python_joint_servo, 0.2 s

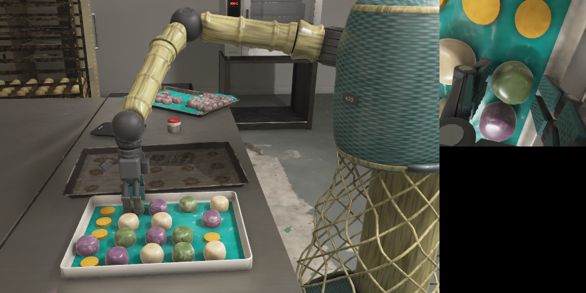R joints 101 33 53 89 102 60 -107, 814 -180 40, 0 0 -100, -40 -92 0, 62. Torso joints 689. Base. Camera 1046 842 614, -41 -83 -37, -90 44 1
arm.servo_j([1.771, 0.567, 0.923, 1.551, 1.782, 1.048, -1.861])
arm.gripper.move(0.062)
torso.move(0.689)
base.move(0.000, 0.000, 0.000)

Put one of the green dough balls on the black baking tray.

arm.servo_j([1.757, 0.564, 0.918, 1.545, 1.771, 1.030, -1.858])
